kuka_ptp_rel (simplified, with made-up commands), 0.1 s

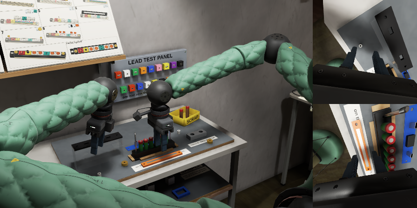R joints 111 29 -107 111 -76 77 -2, 689 -7 76, 0 0 -100, 98 -19 0, 37. L joints 114 46 -107 111 93 -86 -81, 756 216 129, 16 12 -98, 60 -80 0, 41. Torso joints 476. Camera -70 626 656, 72 -58 -39, -64 -77 -3

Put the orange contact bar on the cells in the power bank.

R: PTP_REL {A1 -0.38, A2 -0.02, A3 -0.42, A4 0.24, A5 -0.58, A6 -0.53, A7 0.27}
L: PTP_REL {A1 -0.41, A2 0.08, A3 0.11, A4 -0.43, A5 0.85, A6 -0.10, A7 3.34}
L: GRIP(27.4)
